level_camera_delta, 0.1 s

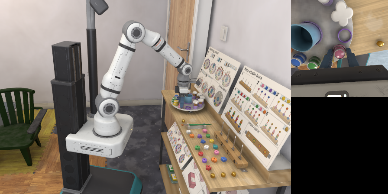R 232 603 1262, 0 100 0, -1 0 -100, 36. Base. Camera 655, 1 41 91, 100 -2 0

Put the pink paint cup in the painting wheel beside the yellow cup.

R503473506500500500504 B500500500
